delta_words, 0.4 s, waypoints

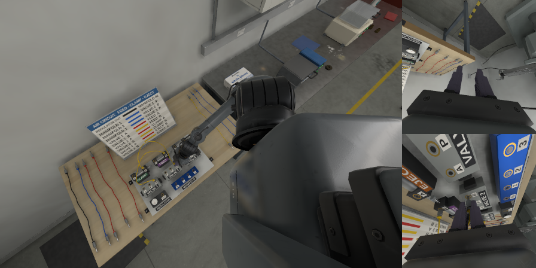R -150 879 181, -45 87 -20, 41 0 -91, 13. L -155 750 -326, -68 73 5, -24 -16 -96, 31. Base. Head -87 67. Camera 965, 0 92 39, 100 0 0

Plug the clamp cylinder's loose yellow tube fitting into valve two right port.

R down 31 tipaway 1 tipright 1 close 12 L left 1 near 1 tipaway 0 B500500500
